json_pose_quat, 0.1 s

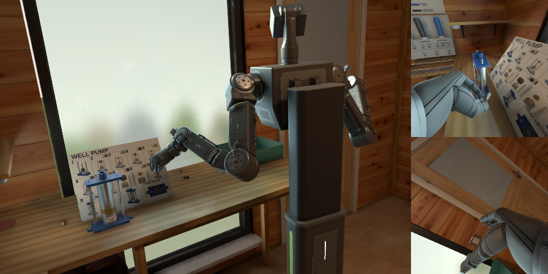R 399 -434 472, 75 65 12, 66 -74 -16, 81, tips 13 -10 103, 18 89 104, 3 90 105, -11 90 102, -24 88 86. L 238 535 206, 58 17 -79, 28 -96 1, 4, tips 13 -28 104, 13 -51 105, 5 -38 53, -9 -36 47, -18 -35 43. Base. Camera -1014 732 656, 91 -31 -26, -34 -94 -8
{"right": {"position": [0.399, -0.434, 0.472], "rotation": [0.315, -0.637, -0.181, -0.680], "gripper": 0.081, "thumb": [0.013, -0.010, 0.103], "index": [0.018, 0.089, 0.104], "middle": [0.003, 0.090, 0.105], "ring": [-0.011, 0.090, 0.102], "little": [-0.024, 0.088, 0.086]}, "left": {"position": [0.238, 0.535, 0.206], "rotation": [0.042, -0.938, -0.136, -0.317], "gripper": 0.004, "thumb": [0.013, -0.028, 0.104], "index": [0.013, -0.051, 0.105], "middle": [0.005, -0.038, 0.053], "ring": [-0.009, -0.036, 0.047], "little": [-0.018, -0.035, 0.043]}, "base": [0.000, 0.000, 0.000]}

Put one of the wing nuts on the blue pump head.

{"right": {"position": [0.399, -0.433, 0.471]}, "left": {"position": [0.196, 0.592, 0.232], "rotation": [0.076, -0.921, -0.226, -0.308], "gripper": 0.000, "thumb": [0.014, -0.038, 0.101], "index": [0.014, -0.042, 0.102], "little": [-0.018, -0.034, 0.044]}}
